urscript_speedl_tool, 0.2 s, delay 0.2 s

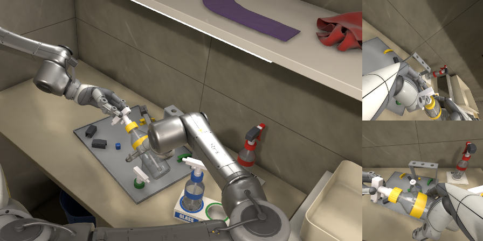R -38 774 784, -62 76 18, 66 39 64, 73, tips 11 7 134, 24 100 136, 6 94 135, -11 95 132. L -104 704 882, 75 18 -63, -51 -46 -73, 11, tips 16 -34 134, 26 -62 135, 7 -61 135, -12 -47 60. Base. Camera 976, 6 63 78, 99 -10 0

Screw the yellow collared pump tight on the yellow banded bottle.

speedl(in_tool([0.000, -0.001, -0.060, 0.00, 0.00, 0.00]), a=5) # right
rq_move(76) # right
set_thumb([0.000, 0.000, 0.000]) # right
set_index([0.002, -0.006, -0.001]) # right
set_middle([0.000, 0.000, 0.000]) # right
set_ring([0.000, 0.000, 0.000]) # right
speedl(in_tool([0.000, 0.000, 0.000, 0.00, 0.00, 0.00]), a=5) # left
rq_move(255) # left
set_thumb([0.000, 0.000, 0.000]) # left
set_index([0.000, 0.000, 0.000]) # left
set_middle([0.000, 0.000, 0.000]) # left
set_ring([0.000, 0.000, 0.000]) # left
set_base([0.000, 0.000, 0.00])
